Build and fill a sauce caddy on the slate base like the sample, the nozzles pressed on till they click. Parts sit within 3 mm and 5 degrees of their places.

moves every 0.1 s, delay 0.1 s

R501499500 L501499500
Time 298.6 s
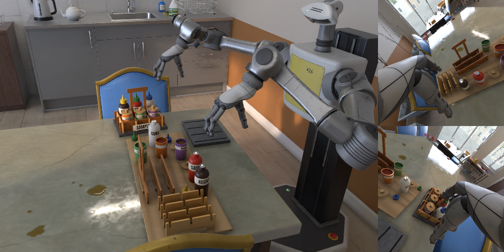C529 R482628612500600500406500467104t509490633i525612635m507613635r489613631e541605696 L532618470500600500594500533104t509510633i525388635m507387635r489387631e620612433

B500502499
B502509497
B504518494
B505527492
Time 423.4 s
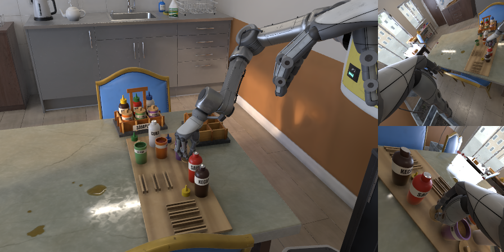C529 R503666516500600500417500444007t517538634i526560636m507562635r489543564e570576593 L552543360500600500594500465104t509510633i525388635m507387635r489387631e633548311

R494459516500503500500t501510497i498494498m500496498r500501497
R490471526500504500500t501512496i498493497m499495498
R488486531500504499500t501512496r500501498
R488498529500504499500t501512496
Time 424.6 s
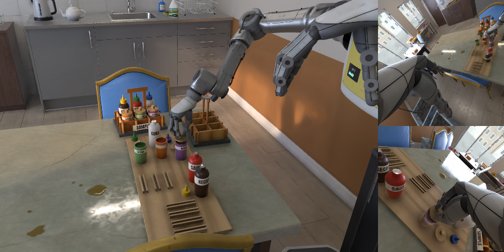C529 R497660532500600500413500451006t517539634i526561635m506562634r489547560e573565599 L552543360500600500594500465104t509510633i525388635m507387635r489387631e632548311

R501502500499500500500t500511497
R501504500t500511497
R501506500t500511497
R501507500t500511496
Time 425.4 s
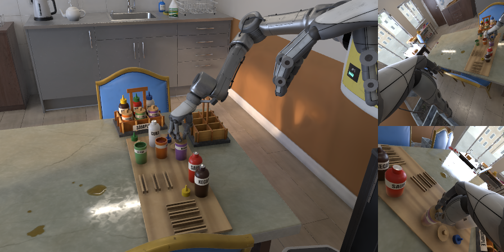C529 R497663532500600499413499451007t517538634i526561636m506562634r489547560e573568599 L552543360500600500594500465104t509510633i525388635m507387635r489387631e632548311

Rt500511496
Rt500512496
Rt500506499i499496499m500498500
Rt500500501i500500501m500500501
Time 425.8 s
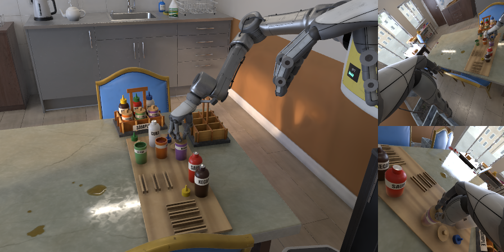C529 R497664532500600499413499451007t517538634i526561636m506562635r489547560e573568599 L552543360500600500594500465104t509510633i525388635m507387635r489387631e632548311

R501498500t500499500i500501500m500501500
R501498500
R501494501t500499499i500501499m500501499
R501489501i500501500m500502500
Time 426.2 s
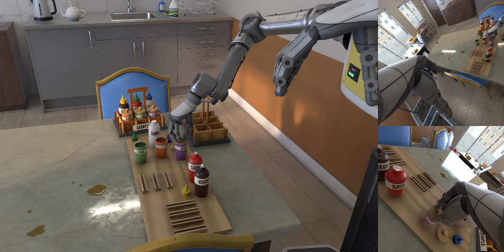C529 R497662532500600499413499451011t516536634i526563636m506563635r489547560e573567599 L552543360500600500594500465104t509510633i525388635m507387635r489387631e632548311

R501483498500499500500t499495500i500506500m500506500
R502479493500497500500t499492500i500511499m500509500r500498505
R503478485500494500500t498491500i500512499m501510500e489479495
R504481475500490500500i500508500r500499506
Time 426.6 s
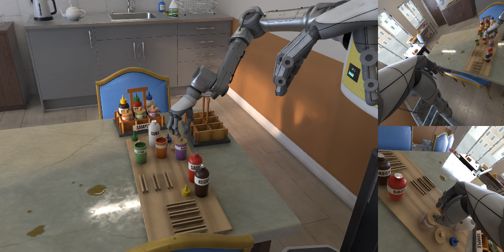C529 R497654528500600499416499445030t515528634i526574635m506573635r489545565e571561599 L552543360500600500594500465104t509510633i525388635m507387635r489387631e632548311

R504485465500486500500r500499506
R506490456501483500500r500499505
R507494451501481500500r500499504
R508497449500480500500i500499500
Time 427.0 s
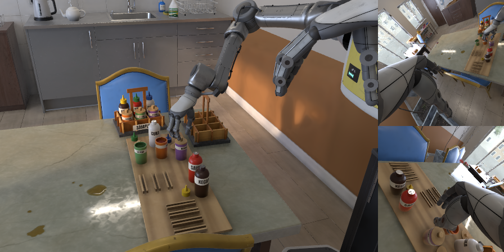C529 R498651509500600500432500426033t515526634i526576636m507575635r489544571e562556591 L552543360500600500594500465104t509510633i525388635m507387635r489387631e632548311

R508499449500480500500
R507499450500481500500
R507503451500481500500e469486452
R507511453500481500500e470489446
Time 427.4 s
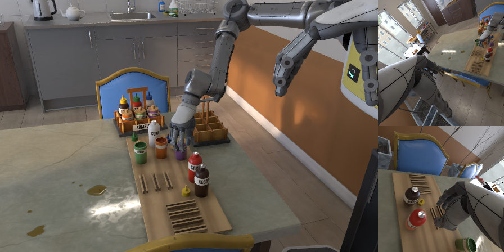C529 R500651490500600500453500412033t515526634i526575636m507575635r489544571e549551575 L552543360500600500594500465104t509510633i525388635m507387635r489387631e632548311

R507523458500483500500e475501447
R505534466500487500500e482515452
R505538478500491500500e489524463
R503533489499495501500e495525476
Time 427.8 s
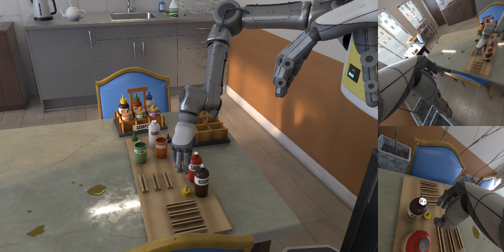C529 R501664475500600500472501404033t515526634i526575636m507575635r489544571e540555556 L552543359500600500594500465104t509510633i525388635m507387635r489387631e633548311

R503527497e499523488
R502518500e501518494
R502511501e501512497
R501504501e500505498
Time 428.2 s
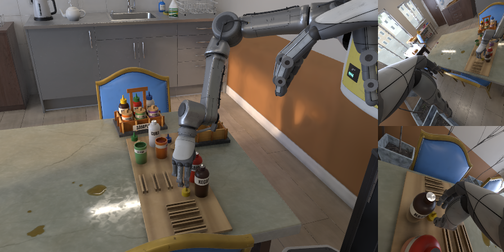C529 R502673474500600500473500404033t515526634i526575636m507575635r489544571e540562553 L552543360500600500594500465104t509510633i525388635m507387635r489387631e633548311

R501501501500500500500e499501496
Re499499497
hold
hold
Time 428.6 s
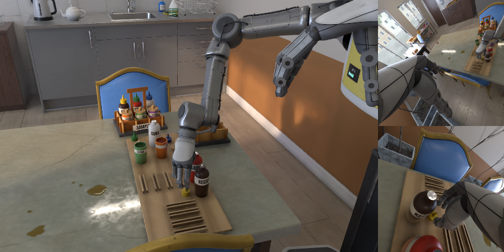C529 R502673474500600500473500404033t515526634i526575636m507575635r489544571e540563553 L552543359500600500594500465104t509510633i525388635m507387635r489387631e633548311

hold
R501508501
R501518501
R501520501
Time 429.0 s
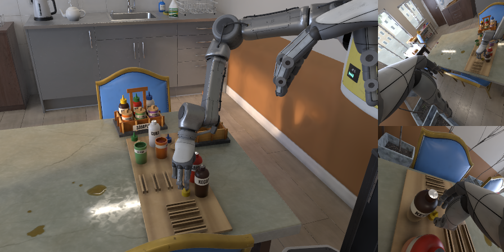C529 R502677474500600500473500404033t515526634i526575636m507575635r489544571e541566552 L552543359500600500594500465104t509510633i525388635m507387635r489387631e633548311

R501517501
R501512501
R501508501
R502504501
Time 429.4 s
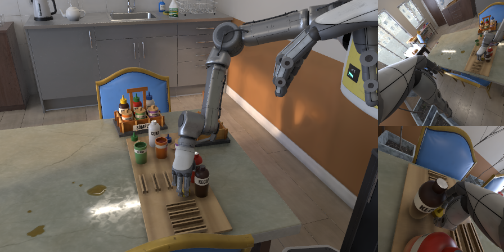C529 R502683474500600500473500404033t515526634i526575636m507575635r489544571e541571551 L552543359500600500594500465104t509510633i525388635m507387635r489387631e633548311

hold
R501499501
hold
Ri500498500m500499501
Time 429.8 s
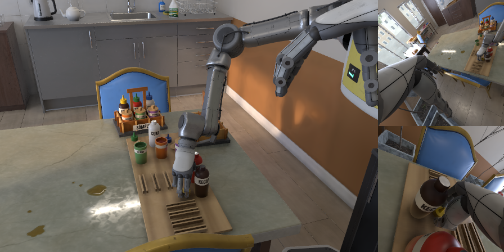C529 R502683474500600500473500404033t515526634i526575636m507575635r489544571e541571551 L552543359500600500594500465104t509510633i525388635m507387635r489387631e633548311

Rt501504501i500495500m500496501
Ri500495500
Rt501504500i500494500m500494500
Ri500497500m500494500
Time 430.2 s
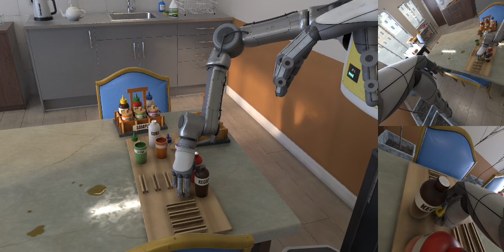C529 R502683474500600500473500404026t515529635i526570636m507571636r489544571e541571551 L552543359500600500594500465104t509510633i525388635m507387635r489387631e633548311

Rt500501500i500500499m500494500
Rt501508499i499497499m500498499
Rt501514496i499494498m500497497r500500497
R501498501t501512497i499495499
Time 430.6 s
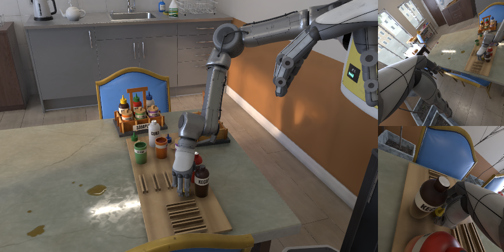C529 R502683474500600500473500404024t515530635i526569635m507570636r489544571e541571551 L552543359500600500594500465104t509510633i525388635m507387635r489387631e633548311

R501492501t501511497i499494499m500495498r500500497
R501484501t501511497r500500497
R501473501t501511497i499493498r500500497
R502464501t501511498r500500497
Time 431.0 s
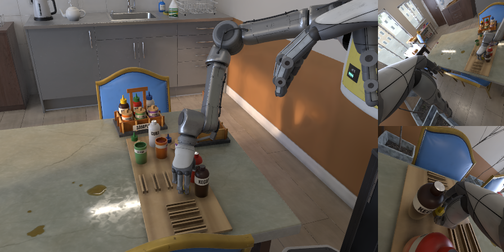C529 R501675474500600500473500404023t515530634i526569636m507570636r489544566e541566553 L552543359500600500594500465104t509510633i525388635m507387635r489387631e633548311

R502452501t501512498m499494498r500501497
R504446501500502500500t501514497i499492498r500501497
R510448502500506500500t501516496m499493498r500501497
R517455503500510499500t501517495m500493497r500501497
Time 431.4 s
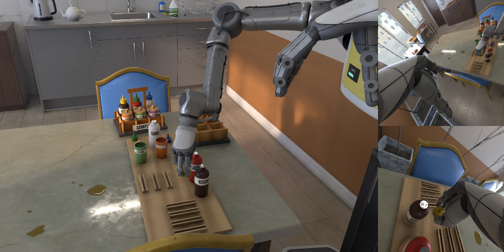C529 R503657474499600500469500405023t515530635i526569636m506569636r489545562e541552560 L552544359500600500594500465104t509510633i525388635m507387635r489387631e633548311

R523470503500514499500t501516495i499491497
R525484503500516500500t501516495r500501499
R521497503500515500500t501516495i498491497
R516504502500512500500t501516496
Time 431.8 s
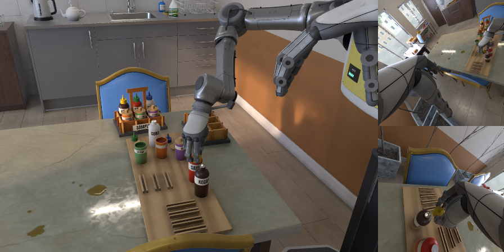C529 R513649475500600500448500415023t515530634i526569635m507569635r489546560e548559573 L552543360500600500594500465104t509510633i525388635m507387635r489387631e633548311

R511509502500508500500t501516496
R508510501499504500500t501516496
R505507501499502500500t501516496
Rt501516496m500494498
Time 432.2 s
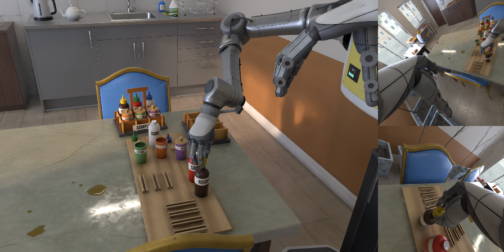C529 R515652475500600500443500418023t515530634i526569635m507569635r489546560e551567575 L552543359500600500594500465104t509510633i525388635m507387635r489387631e632548311

Rt501516496
Rt501516496
R500500501t501520494i499490497m499492497
R499501501498500498500t503531489i498484495m499487495
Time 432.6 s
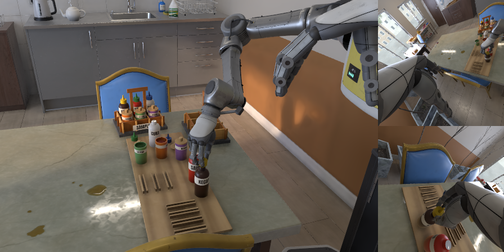C529 R515652475500600500443500418023t515530634i526569635m507569635r489546560e551567575 L552543359500600500594500465104t509510633i525388635m507387635r489387631e632548311

R499501501496500497500t503535486i497482493m499485493
R499502502t503535486i497481493m499484493
R500504502t503531488i497482494m500486494
R501505501t502524492i497485495m500490496
